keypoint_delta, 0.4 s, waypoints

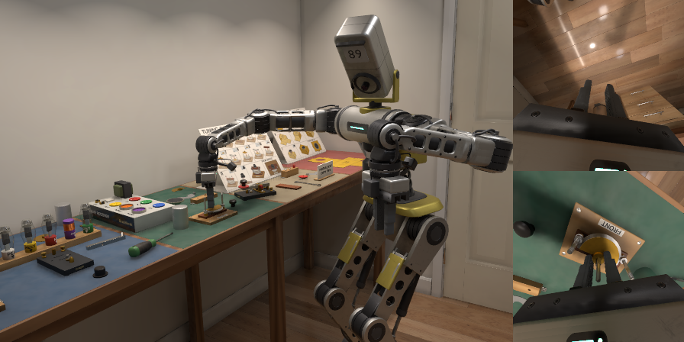R -179 450 1555, 0 100 0, 4 0 -100, 21. L 271 354 979, 1 100 0, 34 0 -94, 26. Base. Camera 501, -1 21 98, 100 4 0

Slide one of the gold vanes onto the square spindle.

R500500500499499512500500486 L500500500 B500500500
